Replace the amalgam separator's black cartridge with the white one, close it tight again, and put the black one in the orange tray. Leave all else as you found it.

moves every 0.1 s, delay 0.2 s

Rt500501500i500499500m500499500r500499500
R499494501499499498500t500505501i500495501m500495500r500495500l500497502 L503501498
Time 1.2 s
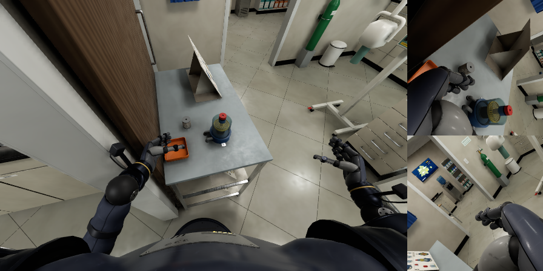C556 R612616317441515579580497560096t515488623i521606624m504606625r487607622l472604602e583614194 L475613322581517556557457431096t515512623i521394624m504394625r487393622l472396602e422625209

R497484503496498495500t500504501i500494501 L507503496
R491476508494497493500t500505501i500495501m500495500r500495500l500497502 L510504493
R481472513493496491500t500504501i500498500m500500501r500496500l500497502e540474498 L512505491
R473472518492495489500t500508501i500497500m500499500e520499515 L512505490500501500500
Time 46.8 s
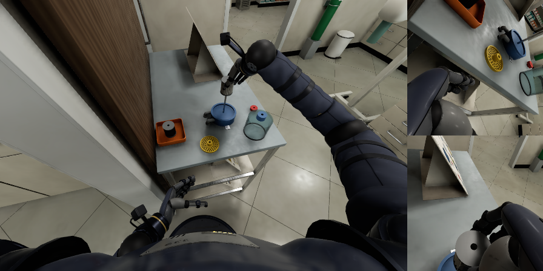C556 R526592379462591517537499593044t516513624i521572625m504573625r487565622l473567609e597580306 L497629283593517533537457418096t515512623i521394624m504394625r487393622l472396602e417607180

R500533500
R500533499e503512491
R500533499e503510492
R499532500
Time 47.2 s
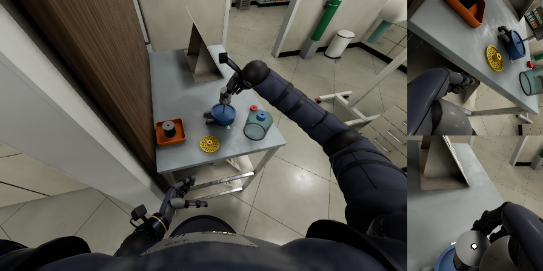C556 R526606379462591516537499593044t516513624i521572625m504573625r487565622l473567609e597586302 L497629283593517533537457418096t515512623i521394624m504394625r487393622l472396602e417607180

R499528500
R500521499
R500514499
R500508499
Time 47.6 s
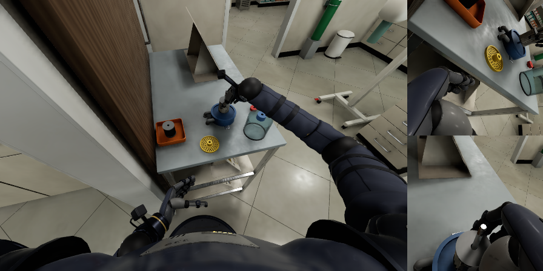C556 R526618379462591516537499593044t516513624i521572625m504573625r487565622l473567609e598591299 L497629283593517533537457418096t515512623i521394624m504394625r487393622l472396602e417607180

R499504500
hold
Rt500518497m500494499
R500499499
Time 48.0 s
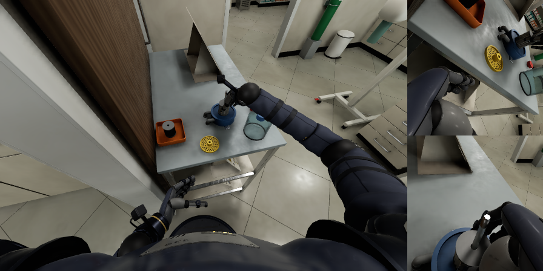C556 R526622379462591516537499593044t516513624i521572625m504573625r487565622l473567609e598593298 L497629283593517533537457418096t515512623i521394624m504394625r487393622l472396602e417607180

Rt500514498i500490498m500495499
Rt500505500i500497500m500498500
R500498500500499500500t500499500i500501500m500501500r500501500l500501500
R500493500t500498500i500502500m500502500r500502500l500503500
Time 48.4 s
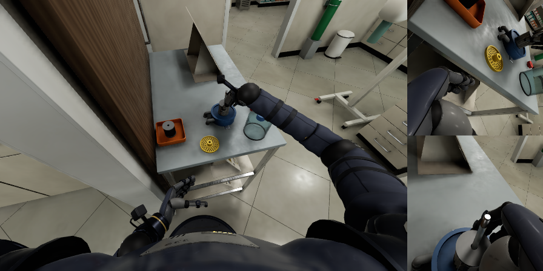C556 R526622379462591516537499593044t515513624i521572626m504573625r487565622l473567609e598593297 L497629283593517533537457418096t515512623i521394624m504394625r487393622l472396602e417607180

R500486500t501497500i500503500m500503500r500504500l500504500
R500476499t501496500i500504500m500504500r500505500l500505500
R500468499t500490500i500514500m500513500r500514500l500518500
R500463500i500515500m500514500r500521500l500520499e501483510
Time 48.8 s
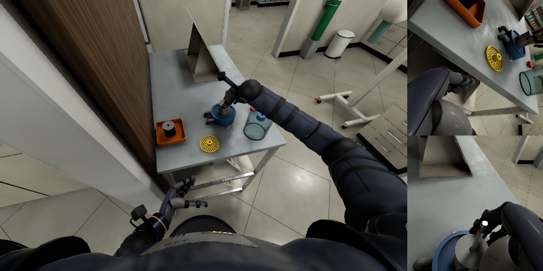C556 R526618379462591516536499593050t516510624i521575626m503576626r487568622l473570609e598592298 L497629283593517533537457418096t515512623i521394624m504394625r487393622l472396602e417607180

R499462500t499495500
R499462497499498499500r500511499
R496464491499497498500t500501500
R491471479499497498500t500501500
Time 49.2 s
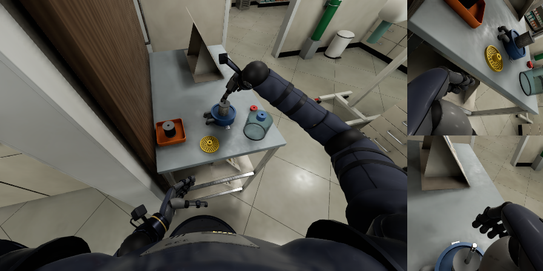C556 R526602379462591516536499593073t515502624i521590626m503590626r487588622l473590608e598586302 L497629283593517533537457418096t515512623i521394624m504394625r487393622l472396602e417607180

R485482467499496497500
R482496459499495497500e499499501
R481508456499495497500e499505498
R481518457498495496500e497510497
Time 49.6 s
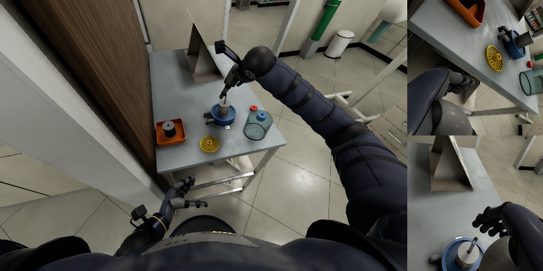C556 R522592368465593513531499595073t515503624i521591626m503590626r487591621l473591608e597581305 L497629283593517533537457418096t515512623i521394624m504394625r487393622l472396602e417607180

R482524460498495496500e495513496
R483531463498495497500e495515494
R485536467498495497500
R488540472499495496500
